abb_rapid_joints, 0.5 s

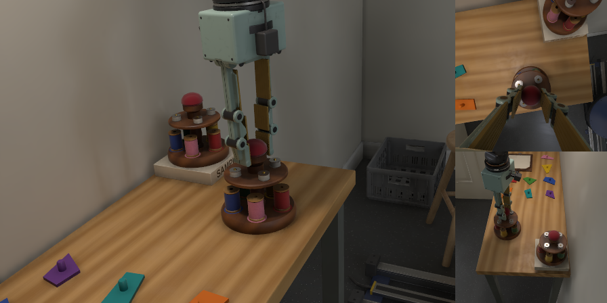R joints 38 56 78 0 46 -111, 765 -575 140, 0 0 -100, -96 29 0, 45. Torso joints 160. Camera 1490 -178 487, -78 -48 -39, -49 87 -9
MoveAbsJ [38.0,56.2,77.8,-0.1,46.3,-111.0], vmax, fine, tool0;
g_MoveTo 44.6;
Set_torso [159.8];

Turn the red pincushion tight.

MoveAbsJ [38.0,56.2,77.7,0.1,46.3,-64.1], vmax, fine, tool0;
g_MoveTo 35.1;
